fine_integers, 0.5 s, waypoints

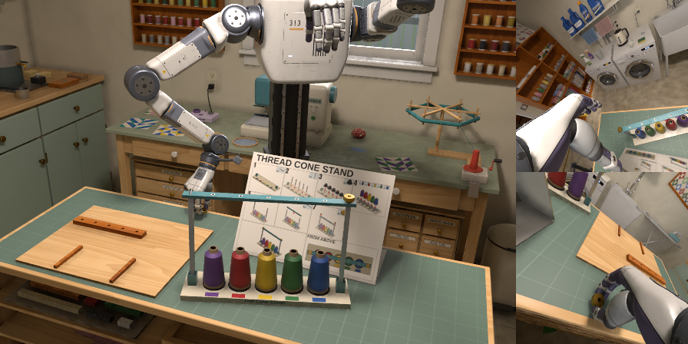R 188 -346 24, 0 0 -100, 77 -64 0, 18, tips 15 28 124, 23 63 125, 6 60 125, -10 40 60, -21 39 54. L 557 -96 635, 0 0 -100, -100 0 0, 96, tips 15 12 123, 21 -106 124, 4 -106 125, -13 -107 122, -28 -104 102. Base. Camera 1734 -420 840, -90 15 -40, 16 99 2
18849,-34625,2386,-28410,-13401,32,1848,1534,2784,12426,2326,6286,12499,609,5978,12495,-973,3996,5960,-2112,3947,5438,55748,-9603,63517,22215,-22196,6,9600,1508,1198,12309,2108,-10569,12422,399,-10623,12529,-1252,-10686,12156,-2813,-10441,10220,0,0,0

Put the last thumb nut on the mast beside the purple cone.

18863,-34613,2388,-28410,-13397,27,355,1558,3802,12177,2336,5784,12416,599,5599,12389,-966,4173,5600,-2137,4098,5104,55736,-9618,63511,22214,-22198,4,9600,1508,1198,12309,2108,-10569,12422,399,-10623,12529,-1252,-10686,12156,-2813,-10441,10220,-1736,-3105,21
